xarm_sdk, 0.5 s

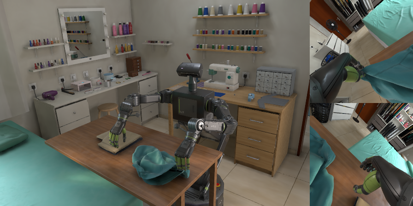R 680 -119 914, 0 0 -100, 99 17 0, 60, tips 15 9 125, 21 84 125, 4 85 125, -13 85 121, -28 87 109. L 697 332 929, 9 -1 -100, -100 -1 -9, 0, tips 15 -42 125, 22 -53 126, 3 -48 124, -12 -46 122, -28 -49 109. Base. Camera 1557 911 1644, -72 -61 -34, -63 78 -5
right.set_servo_cartesian([680.3, -118.7, 914.3, 179.8, 0.0, 99.7])
right.set_gripper_position(532)
right.move_thumb(15.0, 9.4, 124.6)
right.move_index(20.9, 84.5, 125.1)
right.move_middle(3.8, 84.6, 124.8)
right.move_ring(-12.8, 84.9, 121.4)
right.move_little(-27.7, 86.7, 109.4)
left.set_servo_cartesian([696.8, 332.2, 929.4, -175.0, -0.6, -89.6])
left.set_gripper_position(0)
left.move_thumb(14.7, -42.3, 124.6)
left.move_index(22.0, -52.7, 126.4)
left.move_middle(2.8, -47.8, 124.3)
left.move_ring(-12.4, -46.5, 122.0)
left.move_little(-28.0, -49.0, 109.3)
base.move(0.0, 0.0, 0.0)

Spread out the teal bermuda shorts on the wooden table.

right.set_gripper_position(530)
right.move_thumb(15.0, 9.1, 124.6)
right.move_index(20.9, 84.3, 125.1)
right.move_middle(4.3, 84.9, 124.8)
right.move_ring(-13.0, 85.5, 121.3)
right.move_little(-27.6, 87.4, 109.5)
left.set_servo_cartesian([697.3, 336.6, 935.4, -175.0, -0.5, -89.6])
left.move_thumb(21.7, -87.7, 95.5)
left.move_index(17.9, -24.2, 111.5)
left.move_middle(4.9, -37.5, 117.9)
left.move_ring(-12.4, -46.4, 122.1)
left.move_little(-27.9, -49.0, 109.3)
base.move(0.0, -0.1, 0.0)
